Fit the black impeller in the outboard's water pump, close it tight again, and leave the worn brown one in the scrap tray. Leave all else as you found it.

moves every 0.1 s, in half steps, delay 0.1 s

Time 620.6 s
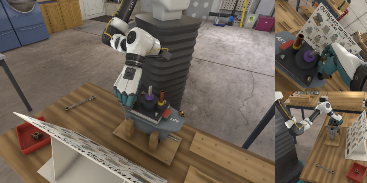C538 R495591351499600500485500401006t518532606i519562608m507543572r491540564l479540558e462556446

R506494502499448497500m500500502
R506494500499482497500r500500501
hold
hold
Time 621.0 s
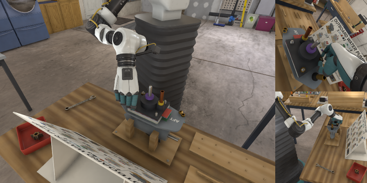C538 R495590351500600500508500400008t518531606i518564608m507543574r491540565l478539559e453549446

R502498501500498500500t500505500i501495500l501500501
R500500500500496500500
Ri501495500
R502498501500506500500t500499499i500498498
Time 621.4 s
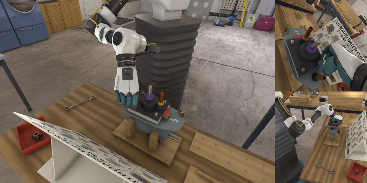C538 R495590351500600500510500400003t518534607i519560608m507543574r491540566l479539560e452548446

R501498503500542500500t501504497i501493496m500500498r499500498l500501498
R501498503500582500500t501510494i502489493m500500497r500500497l500500497
R502498505500608500500t501513493i502487492m500500497r500500497
R505496504499610502500t501510495i502490495l500500499
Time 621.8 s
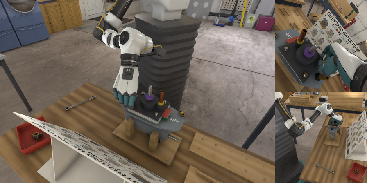C538 R495590351501600500468500405001t517534605i518558607m507543571r490540563l479539557e468560446

R505496504501576503500t501503499i501497499m500500501r500500501l500500501
R506496502501530503500t501498500i500502500m500500502
R502498501500468500500t501496501i499503500
R500498500500420500500
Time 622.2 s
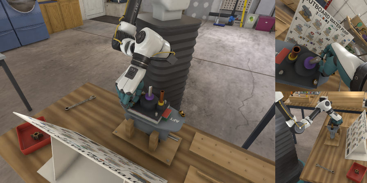C538 R495590351500600500441500420003t518534605i519560607m507543572r490540564l479539558e481566443

R498496499500392500500t500499500
R500494500500390500500t499504500i500496500m499500502r500500502l500500502
R504494501498422499500
R506496502499460497500t499501500i500495500
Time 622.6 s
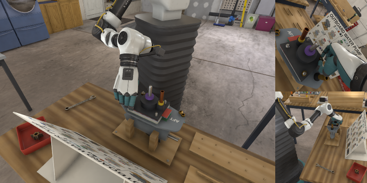C538 R494590351499600500505500400003t517534606i518560608m506543574r490540565l479539560e454550446

Rt501503498i501495497m500501499l500500499
R506496502500506500500t502508495i502490494m500500497r500500497l501500497
R504496501500544500500t502513493i503487491
R503496503500582500500m500500497r500500497l501501497
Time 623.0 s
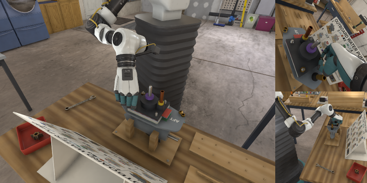C538 R495591351500600500502500400001t518535605i519558607m506543572r490540563l479539557e455551446

R503496503500608500500t501514493i502486492m500500497r500500497
R506494502499610502500t501510495i501489494r500500498
R506494502499578502500t500503498i499496498m500500501r500500501l500499501
R504496501499532502500t501499500i499501500m500500502
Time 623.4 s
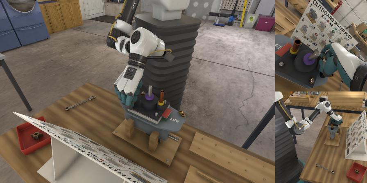C538 R495590351500600500441500419000t517536605i521559608m506543569r491540562l479540556e480565444

R500496500499468502500t501496500i499503499
R498496499499420502500
R498496499500392500500
R500496500500392500500t500503501i498496501m500500503r499500503l500500503
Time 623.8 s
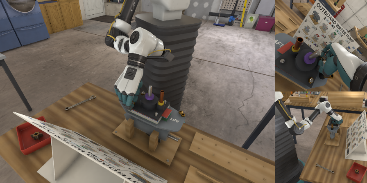C538 R495590351499600500475500403005t517532605i520561607m506543571r491540563l479539557e466559446

R504496501499424497500i498496501
R506496502499460497500t500504501i499499501
Rt500504498i501496497m500501500r500501500l500501500
R504496501500506500500t501509494i502490493m500500497r500500497l501500498
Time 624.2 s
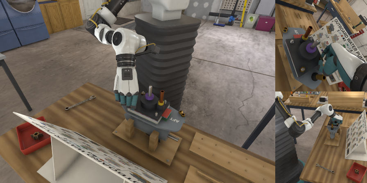C538 R495590351500600500510500401002t517535606i518561608m506543573r490540566l479539559e452548446

R502496501500544500500t502513492i503485490l501500497
R502496501500582500500i503486492m500500497r500500497l501500497
R503496503500608500500t502512494i502487493m500500497r500500497l501500497
R505496504499610502500t501510495i501490495r500500498
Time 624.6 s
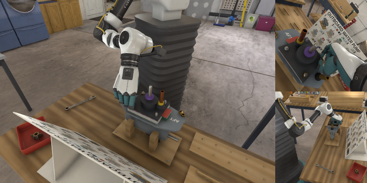C538 R495590351501600500468500405001t518535606i519559607m506543569r490540562l479539556e468560446

R505496504499578502500t500503498i501496498m500500501r500500501l500500501
R504498501499530502500t500499500i501501500
R500498500500468500500t500496501i500503499m500500502
R498498499502420501500t501496501
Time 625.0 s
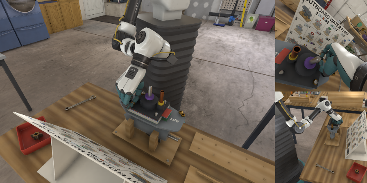C538 R495590351500600500445500417003t517534606i520561607m506543570r490540563l479539557e479565444

R498496499500392500500
R502496501500392500500t501505500i499496501m500500504r500500503l500500503
R504496501498424499500t500502500i499496501
R506494502500460500500t500499500i499496501
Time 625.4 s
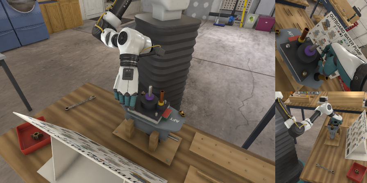C538 R495590351499600500505500400003t518534607i519560608m506543574r490540565l479539559e454550446

R506496500t500504497i500496497m500501499l501500500
R504496501501506498500t501511495i502491494m500500497r500500497l501500497
R501498503500544500500t501511495i502491494m500500497
R501498503498582499500t501508497i501493496m500500497r500500497
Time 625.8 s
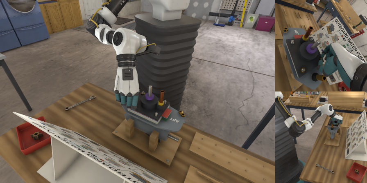C538 R495590351500600500502500400002t518535606i519560608m506543572r490540563l479539557e455551446

R503498503500608500500i501492495m500500497r500500497l501500497
R503496503500610500500t500505497i501494496r500500498l500500498
R503496503499576502500t500502499i501498499m500500501r500500501l500500501
R502496501499532502500t500499500i500501500m500500502
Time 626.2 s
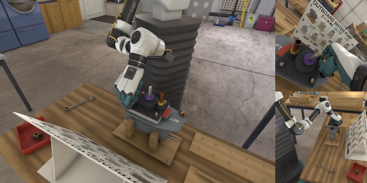C538 R495590351501600500441500419001t518536605i518560608m506543569r490540561l479539555e480565444

R498496499499468502500t500496502i500503500
R496496499499420502500
R497496501499392502500
R502496501500392500500t500499500
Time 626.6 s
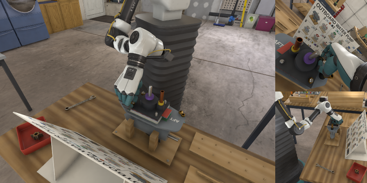C538 R495590351499600500475499403006t518532607i518563608m506543571r490540563l479539557e466559446

R506496502501426498500t500500499i500501500m500500501r500500501l500500501
R506496500501466498500t500500499m500500502r500500502l500500502
Rt500499500m500500503
Rr500500502
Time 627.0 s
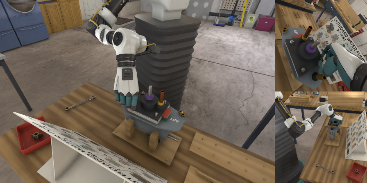C538 R495590351500600500508500400007t518531606i518564608m506543573r490540564l479539559e453549446

R502496501i499500500l500500501
hold
R499498502500498500500t499505500i500495500
R502498501500496500500
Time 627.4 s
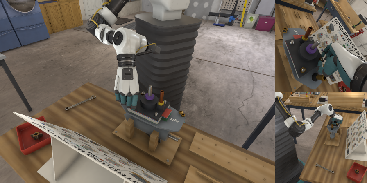C538 R495590351500600500508500400006t518532607i518563608m506543574r490540566l478539559e453548446

R502498501500496500500t500504500i501495500
Rt501500499i501497499
R502498501500524500500t501506496i501492495m500500498r500501498l501500498
R501498503500562500500t501512493i502487492m500500497r500500497
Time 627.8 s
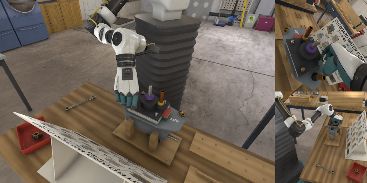C538 R495590351500600500506500400002t518534606i518559608m506543573r490540565l479539559e453549446

R503498503500598500500t501513493i503487492m500500497r500500497l501500497
R505496504499614502500t502514493i503486492m500500497r500500497
R507496505499598502500t501507497i500493497m500500499r500500499l500500499
R508496503499556502500t501499500i497500500m500500502r500500502l500500501
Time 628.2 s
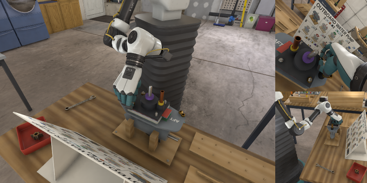C538 R495590351500600500445500416001t517535606i519559608m506543570r490540562l479539556e478565444

R504498501500498500500t501497500i499502499m500500502r500500502
R500498500500442500500t501496501i500503499
R497498501500404500500l500500501
R500496500500386500500t500499500
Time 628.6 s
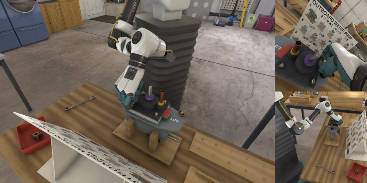C538 R495591351500600500458500409005t518532606i518561607m506543572r490540564l479539557e476564445

R502494501500404500500t500505500i500496501m500500503r500500502l500500502
R504494499500442500500
R506496500i500498500
Rt500500499i500497498
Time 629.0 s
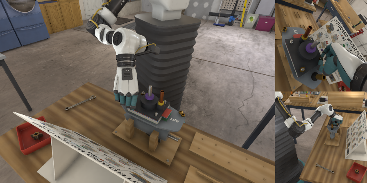C538 R495590351499600500509500400002t517535607i518560609m506543574r491540565l479539559e453549446

R504498501500524500500t501506495i501492495m500500498r500501498l500500498
R502498501500564500500t502512492i503487492m500500497r500500497
R503498503498598499500t502514492i503486491m500500497l501500497
R503494503498614499500t502514493i503486492m500500497r500500497
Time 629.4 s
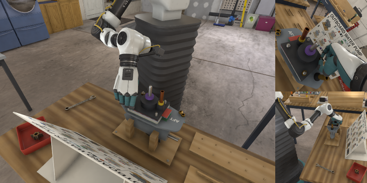C538 R495591351500600500477500403000t518535605i520558607m506543572r491540563l479539557e465558446

R505494504499596502500t501507497i500493497m500500499r500500499l500500499
R504494501501558503500t500499500i501500500m500500502r500500501l499500501
R502496501499498502500t500497501i500502500m500500502
R498496499500442500500t500496500i500503499
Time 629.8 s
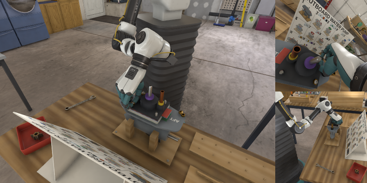C538 R495590351500600500441500419002t517534606i519560608m506543572r491540563l478539557e481566443

R497496501500404500500
R500496500500388500500
R504496501500406500500t500504501i500496501m500500502r499500503l501500502
R504496501498442499500
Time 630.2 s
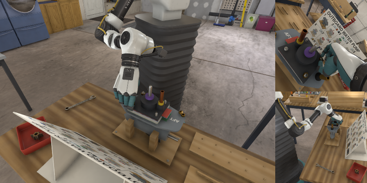C538 R494591351499600500500500400005t517532606i519561608m506543573r490540564l478539558e456552446

Ri499500500
R506496502500496500500t500501499i500497498
R504498501500524500500t501507495i502491494m500500498r500501498l500500498
R502498501500564500500t502512493i503485492m500500497r500500497
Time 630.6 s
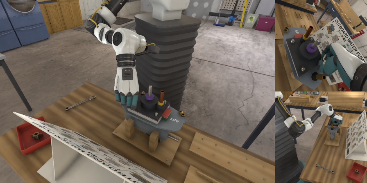C538 R495590351500600500506500400002t517535606i518560608m506543573r490540565l479539559e453549446

R501500503500598500500m500500497l501500497
R503498503500614500500t502513493i503486492m500500497r500500497
R505498504500596500500t501507496i502493496m500500499r500500499l500500499
R503498503500556500500t499500500i501500500m500500502r500500501l499500501
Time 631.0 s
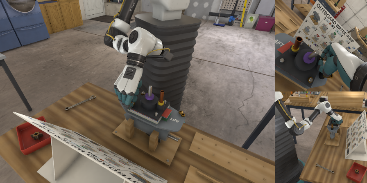C538 R495590351500600500445500416002t517535606i518560608m507543570r490540562l479539556e478565444

R501498503502498501500t500497500i500502500m500500502
R500498500501442503500i499502500
R498498499499404502500
R500496500498388499500t500499500
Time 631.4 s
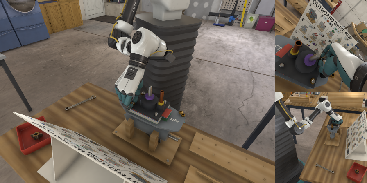C538 R495591351499600500466500406006t517532606i518562608m507543572r490540564l478539557e470561446

R501496503501406498500t500504501i500495500m500500503r500500503l501500502
R504496501501444498500
Ri501495500l501500502
Rt500498500i500498499
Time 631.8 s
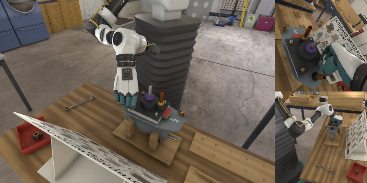C538 R495590351500600500509500400002t517534607i518559609m507543574r490540566l479539559e453548445

R504498501500522500500t501504496i501494496m500501498r500501498l500500499
R501498503500562500500t502511493i503488492m500500497r500500497l501500497
R503498503500598500500t502515492i503485491m500500497r500500497
R505496504499616502500t502513493m500500497r500500497l501501497
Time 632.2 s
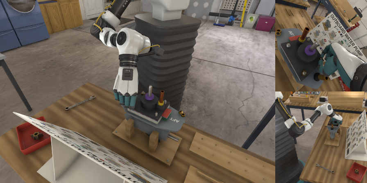C538 R495591351501600500477500403000t517535605i520557607m507543572r490540564l479539557e464558446

R505494504499596502500t501507497i500493496m500500499r500500499l500500499
R505496504499556502500t501500500i499500500m500500502r500500502l500500502
R502496501499498502500t501497501i499502500r500500502l500500502
R500496500499442502500t501495501i500503499
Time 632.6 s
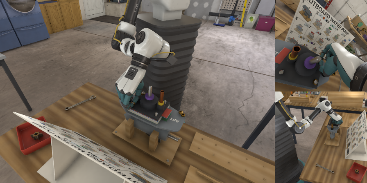C538 R495591351500600500441500419002t517534606i519560608m507543572r490540564l479539558e481566444

R497496501499404502500
R499496502500388500500t500498499i500502500
R502496501501408498500i499502501m500500501r500500501l500500501
R504494499501446498500t500501500
